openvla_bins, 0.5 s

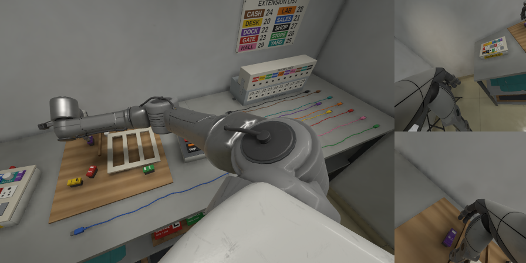R -511 6 772, 0 69 72, -49 -63 60, 74, tips 11 6 134, 25 96 136, 7 96 135, -11 43 71. L -621 454 21, 0 70 72, 79 44 -42, 104, tips 9 10 133, 25 -112 135, 6 -113 135, -11 -113 131. Base. Head -52 46. Camera 642, 0 -70 -72

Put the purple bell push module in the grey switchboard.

127 129 130 128 139 139 184 128 128 128 128 128 128 128 128 128 128 128 128 128 128 128 128 128 128 255 128 128 128 128 128 128 128 128 128 128 128 128 128 128 128 128 128
